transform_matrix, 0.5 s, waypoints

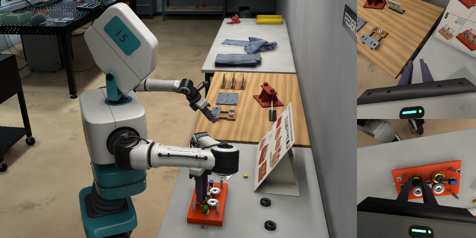R 353 -105 70, 0 -1 -100, 72 70 -1, 34. L 594 379 163, 56 11 -82, 20 -98 1, 25. Base. Camera -121 -1372 1059, 26 87 -43, 95 -31 -3
right matrix: -0.698 0.716 -0.004 0.353 0.716 0.698 -0.006 -0.105 -0.001 -0.007 -1.000 0.070; gripper: 0.034
left matrix: 0.801 0.202 0.563 0.594 0.169 -0.979 0.112 0.379 0.574 0.006 -0.819 0.163; gripper: 0.025
base: 0.000 0.000 0.000

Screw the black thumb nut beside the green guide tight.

right matrix: -0.965 -0.263 -0.002 0.352 -0.263 0.965 -0.004 -0.106 0.003 -0.003 -1.000 0.071
left matrix: 0.801 0.202 0.563 0.594 0.169 -0.979 0.111 0.379 0.574 0.006 -0.819 0.163
base: 0.001 0.000 0.000
